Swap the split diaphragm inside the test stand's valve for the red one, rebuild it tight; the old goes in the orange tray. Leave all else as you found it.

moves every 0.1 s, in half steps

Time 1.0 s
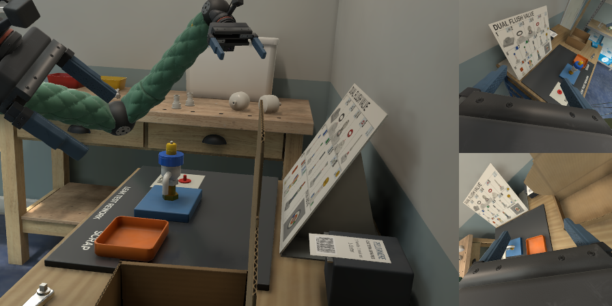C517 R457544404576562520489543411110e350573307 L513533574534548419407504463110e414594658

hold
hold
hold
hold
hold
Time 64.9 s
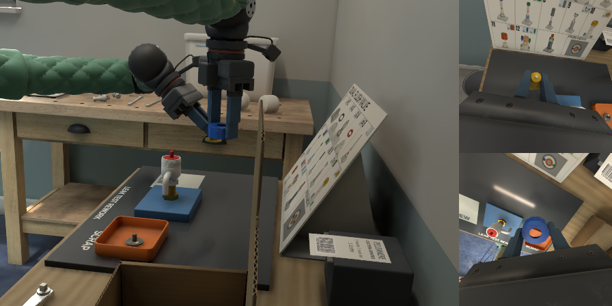C517 R498558460500600500550500413050e426495356 L495570514572566479472500404019e435555647

L438464425500516500500e536482455
L433486420500516500500e538494453
L431494418498516500500e539500444
L436502426498516500500e534508451
L450500442500514500500
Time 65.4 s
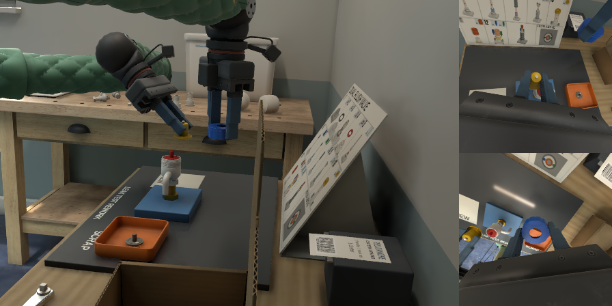C517 R498559460500600500550500413050e426494356 L479566494569566469459500409019e445552634

L467512466
L484520486500504500500
L496516499
hold
hold
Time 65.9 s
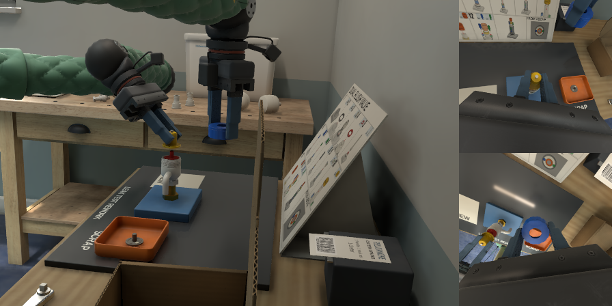C517 R498559460500600500550500413050e426494356 L475569489567566466455500411019e447554631

hold
L498510500
L498524502
L496528503
L498520502500498500522
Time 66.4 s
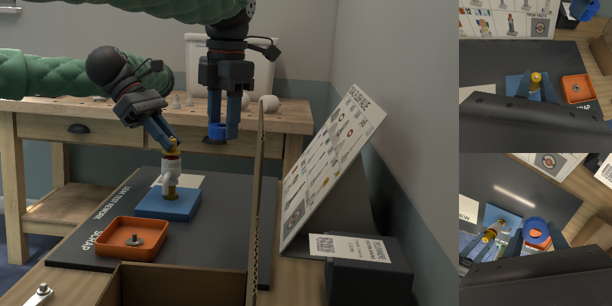C517 R498559460500600500550500413050e426494356 L475573489567566466455500411019e446557631

L498510502
hold
hold
hold
hold
L491478505
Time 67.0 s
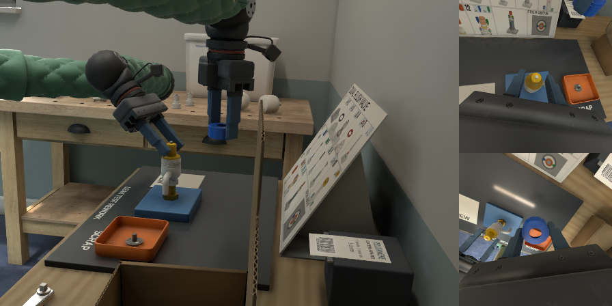C517 R498559460500600500550500413050e426494356 L475575490568566467456500410041e447558631

R497496504 L483458510e496476513
R486498516500494500500 L478442519
R474498532500486500500 L484440532
R458502550498476500500 L504458560
R448502565498468500500e524502531 L528474587
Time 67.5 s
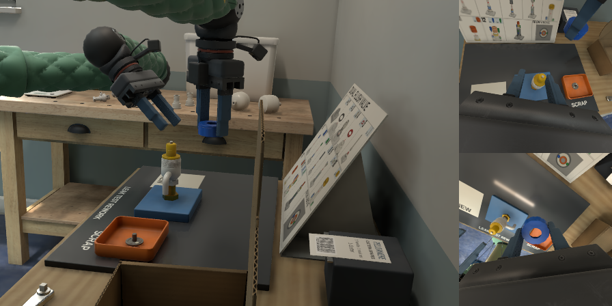C517 R492559467500600500560500420050e428493358 L473563499568566467456500410041e443551637

R441504572500464500500e526506533 L539486602e422510599
R439504573500462500500e529504537 L544488605e418508597
R439500573500462500500e531498540 L544486605e415506592
R442504568500464500500 L539488602e418508581
R451512557502470502500 L539488596e424506568
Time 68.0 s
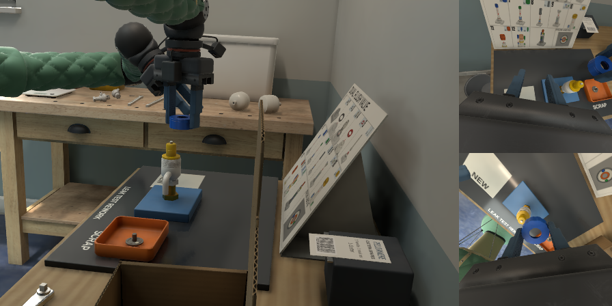C517 R477561486501600500583499444050e433491367 L485560526567566467456500410041e422551661

R460524546502476502500 L535490584
R477534525500486500500 L526492559
R489542509500494500500 L517494538
R496540501 L508494517
R498534498 L501496504
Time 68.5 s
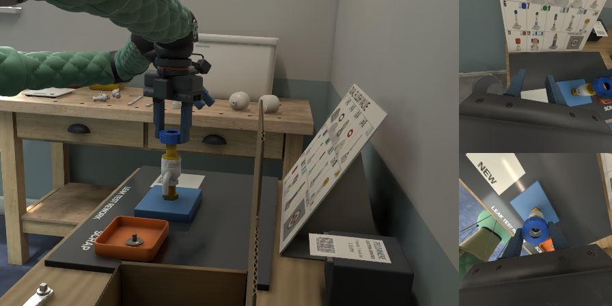C517 R473571491500600500587500451050e438493371 L490559538567566467456500410041e411552670

R498518498
hold
R498496498
hold
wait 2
R499498496 L499498496
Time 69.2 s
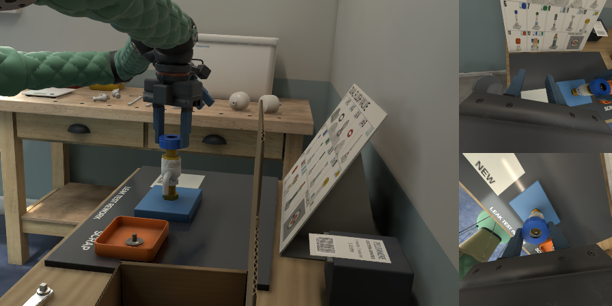C517 R473572491500600500587500451050e438494372 L490559538568566467456500410041e410552670

R499498492 L499498494
hold
L497496496
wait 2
R498498498
R498504498
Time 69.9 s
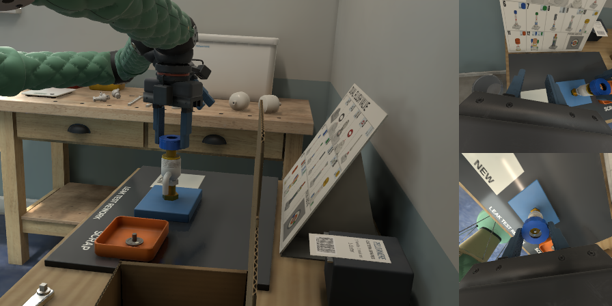C517 R473572490500600500587500451050e438494371 L490559537568566467456500410041e411552670

R498508498e510518503
R498510498
R498508498
R498508498
R498510498
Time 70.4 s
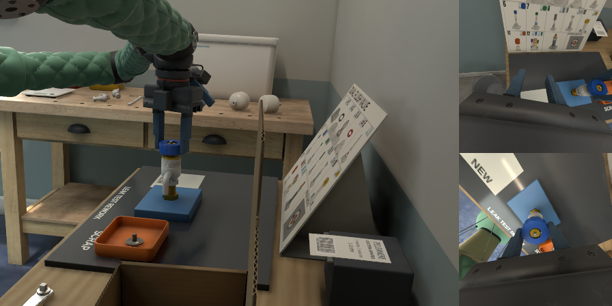C517 R473575490500600500587500451050e439496371 L490559537568566467456500410041e411552670

R498510498
R498508498
R498506498
R498506498
R498506498
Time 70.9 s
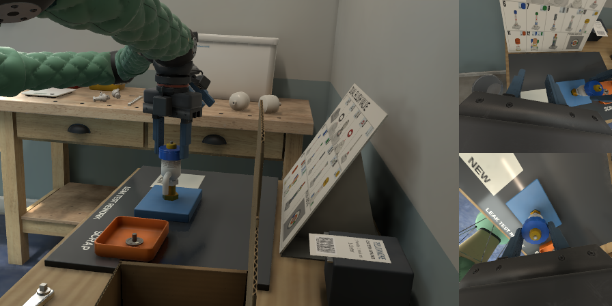C517 R473578490500600500587500451050e439497371 L490559537568566467456500410041e411552670

R498506498
R500506498
R498498498
hold
hold
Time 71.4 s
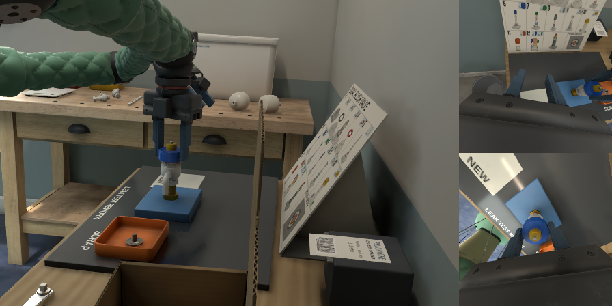C517 R473579490500600500587500451050e439497371 L490559537568566467456500410041e411552670

hold
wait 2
R498498500500544500500
R498498500500590500500e500482514
R498500500500610500500
R498500498500612500500
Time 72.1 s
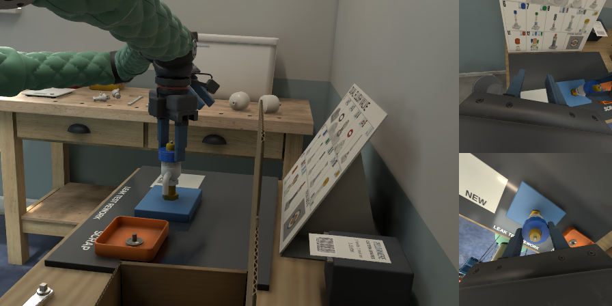C517 R473579490500600500553500415050e438493373 L490559537568566467456500410041e411552670

R498500498500614500500e494468519
R498500498500614500500e496474519
R498500498500614500500e500486514
R498500498500612500500e505500509
R498500498500614500500e507506505
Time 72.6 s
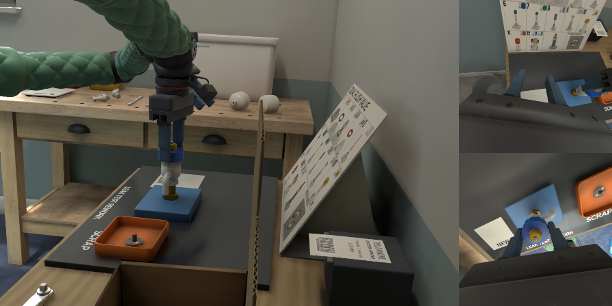C517 R473579490500600500456500410050e436486375 L490559537568566467456500410041e411552670

R498500498500616500500e509508507
R498500498500612500500e509510507
R498500498500612500500e509510505
R498500498500614500500e509510505
R498500498500614500500e511510507
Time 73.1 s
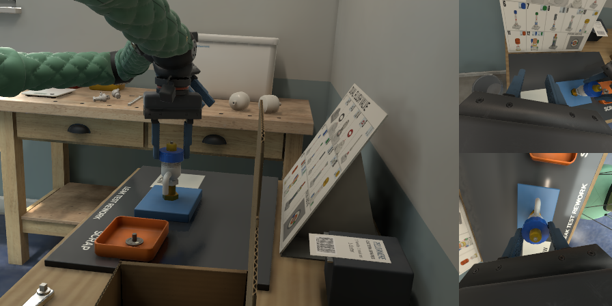C517 R473579490500600500400500491050e435486375 L490559537568566467456500410041e411552670

R498500498500614500500e511510507
R498500498500612500500e509508505
R498500498500614500500e509508505
R498500498500614500500e509508505
R498500498500614500500e509510505
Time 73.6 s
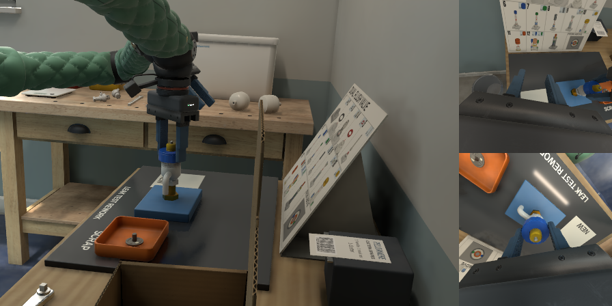C517 R473579490500600500440500580050e436486375 L490559537568566467456500410041e411552670

R498500498500612500500e509510505
R498500498500612500500e509510505
R498500498500616500500e509508505
R498500498502614500500e509510505
R498500498502614500500e509510505
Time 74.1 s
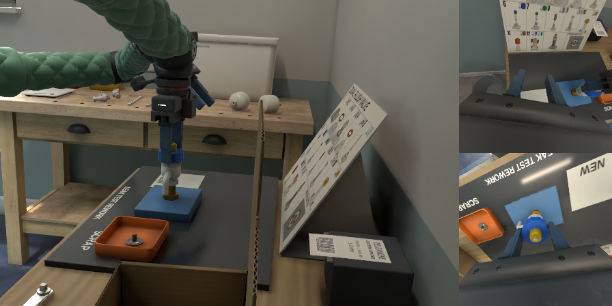C517 R473579490500600500537500593050e436486375 L490559537568566467456500410041e411552670

R498500498500612500500e509510505
R498500498500614500500e509510505
R498500500502616500500e508510503
R498500500500606500500e511510505
R498500498500570500500
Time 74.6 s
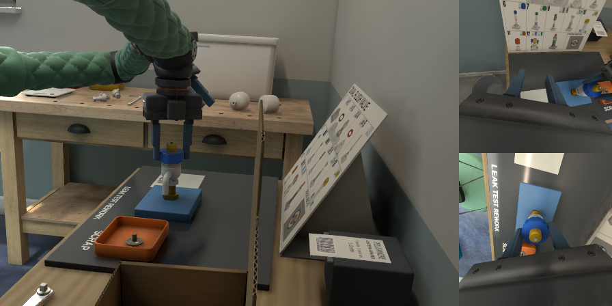C517 R473579490500600500598500520050e436486376 L490559537568566467456500410041e411552670

hold
R498500498500504500500
hold
R498498498
hold
hold
hold
R498498498500500500500
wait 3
R498498498500500500511
hold
